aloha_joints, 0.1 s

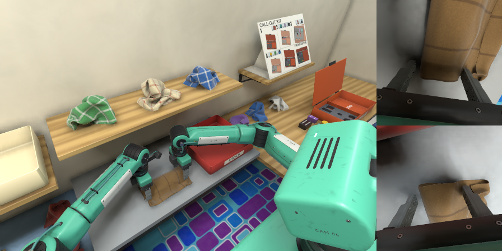R joints 75 23 -76 93 -104 99 -20, 599 -54 858, 1 0 -100, -100 3 -1, 78. L joints 81 32 -83 96 82 -93 -28, 603 127 858, 0 0 -100, -100 2 0, 79. Torso joints 545. Base. Camera 65 281 1605, 64 -46 -61, -59 -81 -1
[1.411, 0.567, -1.444, 1.682, 1.439, -1.623, -0.493, 0.72, 1.318, 0.395, -1.322, 1.631, -1.816, 1.723, -0.356, 0.71, 0.545, 0.000, 0.000, 0.000]

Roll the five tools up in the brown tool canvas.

[1.407, 0.564, -1.445, 1.675, 1.441, -1.623, -0.498, 0.72, 1.316, 0.391, -1.325, 1.621, -1.812, 1.728, -0.360, 0.71, 0.545, 0.000, 0.000, 0.000]
